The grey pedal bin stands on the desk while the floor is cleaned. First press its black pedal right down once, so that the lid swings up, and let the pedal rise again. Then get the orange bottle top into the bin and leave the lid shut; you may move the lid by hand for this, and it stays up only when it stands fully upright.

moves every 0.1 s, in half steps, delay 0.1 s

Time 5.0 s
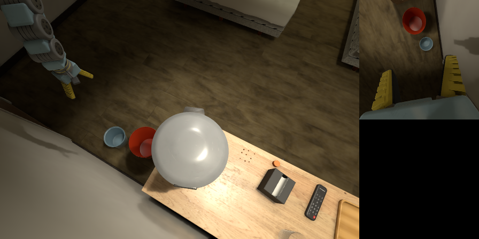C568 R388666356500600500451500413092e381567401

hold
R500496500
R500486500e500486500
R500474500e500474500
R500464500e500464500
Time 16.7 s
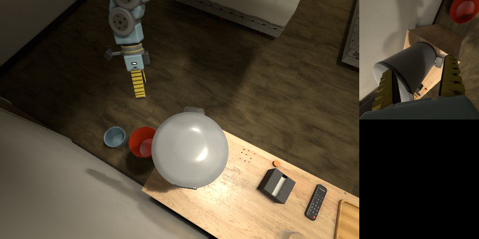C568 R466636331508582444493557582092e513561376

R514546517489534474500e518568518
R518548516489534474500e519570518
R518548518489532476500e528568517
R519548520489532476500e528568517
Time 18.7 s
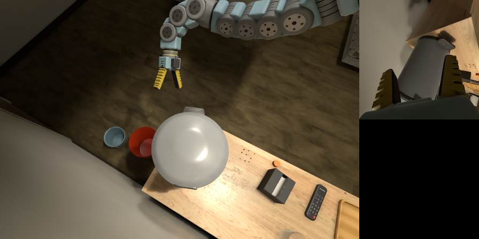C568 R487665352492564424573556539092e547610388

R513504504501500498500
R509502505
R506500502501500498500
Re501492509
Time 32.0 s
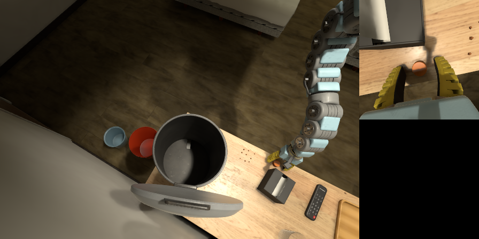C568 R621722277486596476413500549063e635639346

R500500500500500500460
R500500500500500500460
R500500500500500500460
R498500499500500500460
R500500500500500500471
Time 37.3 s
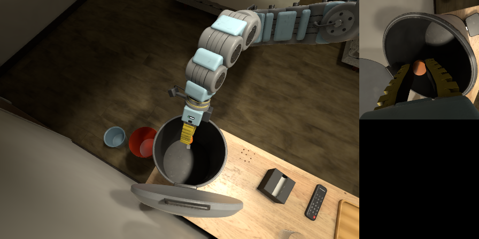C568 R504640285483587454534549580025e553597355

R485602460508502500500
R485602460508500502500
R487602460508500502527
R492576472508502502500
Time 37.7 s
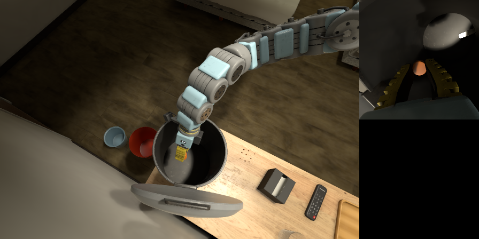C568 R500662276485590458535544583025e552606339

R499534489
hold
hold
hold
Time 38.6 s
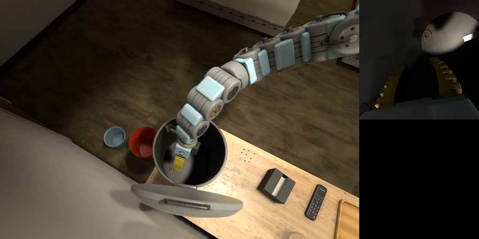C568 R500668274484590461535543583045e554606340

R518402545494488506500e498456577
R519406541494488505500
R516404538494490505500
R515400534494488505531
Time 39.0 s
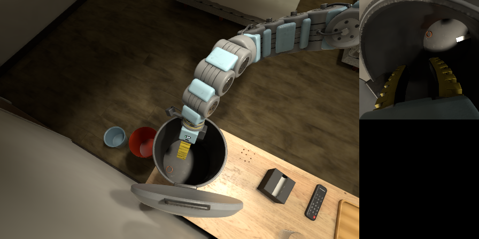C568 R504646283480588457526548584045e554597355

R512398522494488506500
R507396504491490508500
R503398482489490507500e477458508
R498396464488490507500
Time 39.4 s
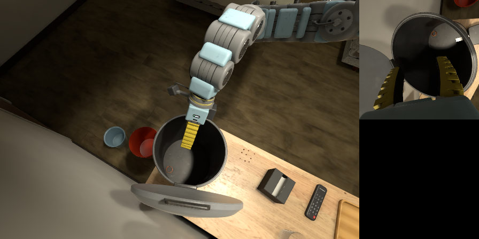C568 R506623286477584451516553583077e552587361

R495398455488492507500
R494402450489492509500
R495402448488492511500
R495402446488492511500e468456467
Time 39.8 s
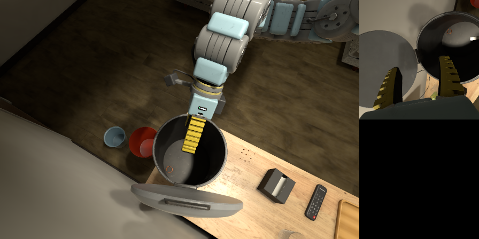C568 R505601276475578442508561579077e545579356

R495402446489492509500e465452464
R494404444489492509500
R496414436495492509500
R496428424502492507500
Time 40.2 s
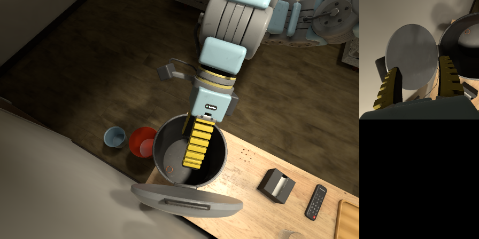C568 R504580265473571435499567574077e537568345

R497456413508494502500
R497484413513496500500
R493520433516500496500e505464430
R489542459512502495500e512484460
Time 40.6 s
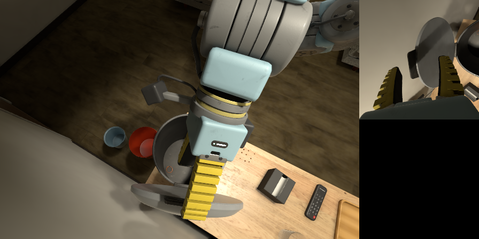C568 R503573246476575439494562578077e535560325

R493546502503506497500
R502536540494508500500
R507528580485510502500
R511524595479508500500
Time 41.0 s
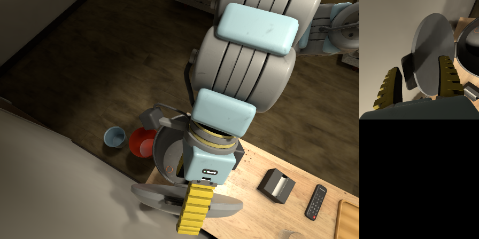C568 R502580249475576440499562578078e537564336

R514530605479506500500
R517532603479506500500
R516532605480506498500e559546629
R514532605478504497500
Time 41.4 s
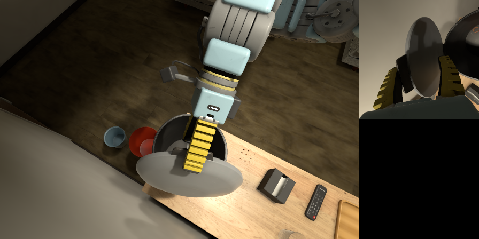C568 R505585271470565430503574567077e547574364

R513538600477504499500
R515552595480504498500
R511566587482506497500
R510578578485506493500e580572547
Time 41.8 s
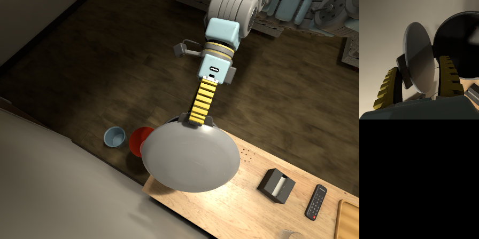C568 R508595292467553422506583555077e565589383

R509586566490506493500e570562532
R508590557494506492500
R507594552499506491500
R506592554499504491500
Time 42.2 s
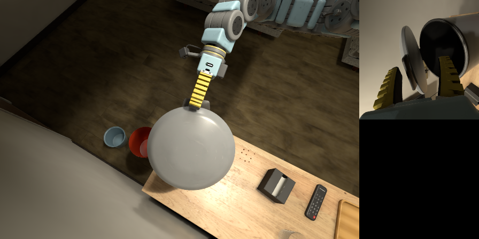C568 R510614306467549420513587548077e579603387

R508568569499504496500
R512542590
R515512601
R512490604e524484553
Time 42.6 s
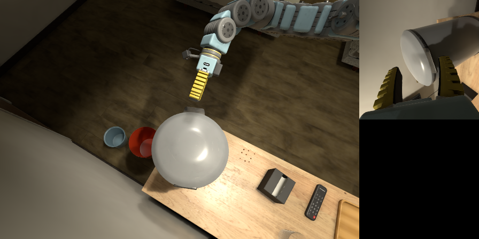C568 R513627323466549420516587547077e589609393

R512480606
R513480602
R509486567
R501492525
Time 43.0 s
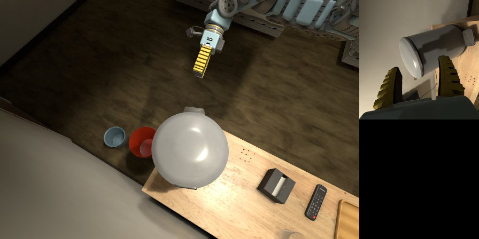C568 R516624346466549420516587547077e593606403

hold
hold
hold
R500500500
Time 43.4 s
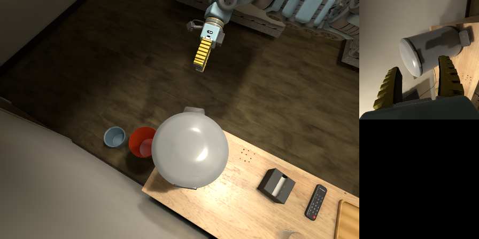C568 R516623347466550420516587547077e593605403

hold
hold
hold
hold
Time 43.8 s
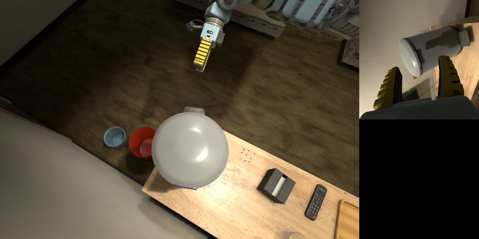C568 R516623347466550420516587547077e593605403

hold
hold
hold
hold
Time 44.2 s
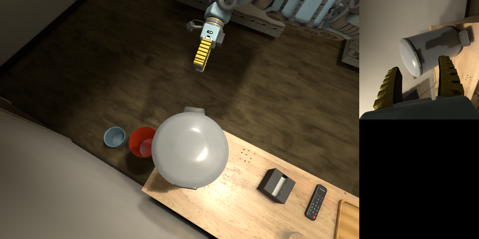C568 R516623347466550420516587547077e593605403

done
